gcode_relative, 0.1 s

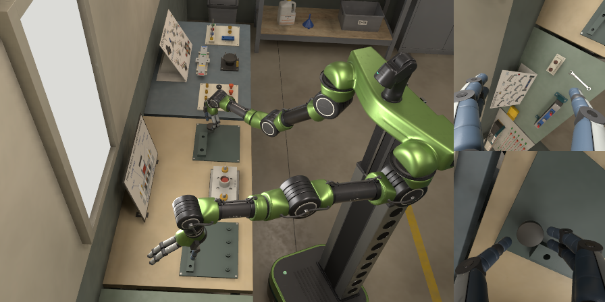R 379 -808 920, 0 0 -100, -21 98 0, 56, tips 0 -37 145, 12 36 147, -12 36 147. L 845 159 1351, 49 -3 -87, -87 -1 -49, 126, tips 0 75 145, 12 -74 147, -12 -74 147. Base. Camera 972 828 2561, -27 -63 -73, -93 35 4

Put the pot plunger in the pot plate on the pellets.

T1 G91 G1 X0.0 Y0.3 Z-4.5 A0.0 B0.0 C0.0 S57.0
